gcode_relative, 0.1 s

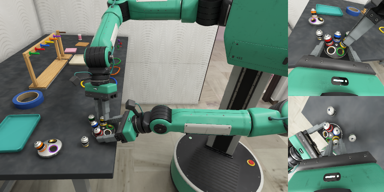R 565 -444 47, 26 22 -94, 1 -97 -22, 21. L 590 -415 16, 32 -86 -40, -94 -35 1, 79. Camera 924 -87 471, -73 -39 -56, -50 87 4

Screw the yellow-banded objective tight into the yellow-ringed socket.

T1 G91 G1 X-0.5 Y0.7 Z0.2 A2.6 B2.8 C-11.5 S16.7
T2 G91 G1 X0.0 Y0.0 Z0.0 A0.0 B0.0 C0.0 S69.7
